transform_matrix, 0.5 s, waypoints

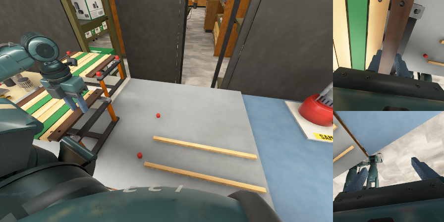R 329 -378 260, 0 0 -100, 0 -100 0, 110. L 250 485 180, 0 0 -100, 29 -96 0, 34. Base. Head 30 45. Camera 100 40 511, 62 35 -70, 49 -87 0
right matrix: 1.000 -0.001 0.000 0.329 -0.001 -1.000 0.000 -0.378 0.000 0.000 -1.000 0.260; gripper: 0.110
left matrix: 0.957 0.291 0.002 0.250 0.291 -0.957 -0.001 0.485 0.002 0.002 -1.000 0.180; gripper: 0.034
base: 0.000 0.000 0.000
head: 0.517 0.780

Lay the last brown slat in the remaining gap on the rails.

left matrix: 0.957 0.292 0.000 0.250 0.292 -0.957 0.000 0.485 0.000 0.000 -1.000 0.170; gripper: 0.000
